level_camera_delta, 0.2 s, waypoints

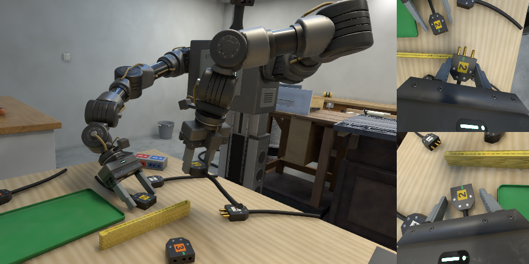R -126 351 649, 68 65 -34, -44 0 -90, 76. L 13 239 620, -15 96 24, 84 0 55, 49. Base. Camera 368, 2 24 97, 100 -8 0

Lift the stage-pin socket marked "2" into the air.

R500500500500500500500 L500500500500500500490
